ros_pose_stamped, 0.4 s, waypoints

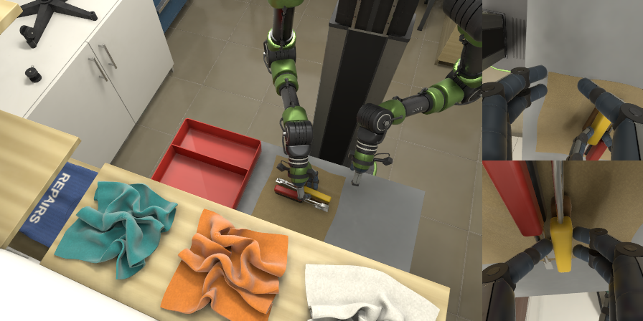R 376 -27 48, 2 36 -93, -100 5 0, 21, tips 0 -20 145, 12 19 147, -12 18 147. L 285 97 82, 0 0 -100, 100 9 0, 34, tips 0 26 146, 12 -26 147, -12 -25 146. Base. Camera 891 22 1183, -42 -24 -88, -37 93 -8
right_pose: {position: {x: 0.3757, y: -0.0266, z: 0.0480}, orientation: {x: -0.678, y: 0.711, z: 0.127, w: 0.132}}
right_gripper: {position: 0.0214}
right_thumb: {thumb_x: 0.0000, thumb_y: -0.0199, thumb_z: 0.1446}
right_index: {index_x: 0.0115, index_y: 0.0187, index_z: 0.1467}
right_middle: {middle_x: -0.0115, middle_y: 0.0184, middle_z: 0.1466}
left_pose: {position: {x: 0.2851, y: 0.0974, z: 0.0817}, orientation: {x: -0.674, y: -0.739, z: 0.001, w: 0.001}}
left_gripper: {position: 0.0338}
left_thumb: {thumb_x: 0.0000, thumb_y: 0.0258, thumb_z: 0.1457}
left_index: {index_x: 0.0115, index_y: -0.0255, index_z: 0.1470}
left_middle: {middle_x: -0.0115, middle_y: -0.0246, middle_z: 0.1461}
base: {forward: 0.0000, left: 0.0000, turn_left: 0.000}

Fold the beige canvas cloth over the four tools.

right_pose: {position: {x: 0.3758, y: -0.0267, z: 0.0482}, orientation: {x: -0.678, y: 0.711, z: 0.127, w: 0.132}}
right_gripper: {position: 0.0255}
right_thumb: {thumb_x: 0.0000, thumb_y: -0.0213, thumb_z: 0.1447}
right_index: {index_x: 0.0115, index_y: 0.0215, index_z: 0.1467}
right_middle: {middle_x: -0.0115, middle_y: 0.0211, middle_z: 0.1466}
left_pose: {position: {x: 0.2852, y: 0.0974, z: 0.0816}, orientation: {x: -0.674, y: -0.739, z: 0.001, w: 0.001}}
left_gripper: {position: 0.0340}
left_thumb: {thumb_x: 0.0000, thumb_y: 0.0257, thumb_z: 0.1458}
left_index: {index_x: 0.0115, index_y: -0.0256, index_z: 0.1468}
left_middle: {middle_x: -0.0115, middle_y: -0.0242, middle_z: 0.1461}
base: {forward: 0.0001, left: 0.0000, turn_left: 0.000}
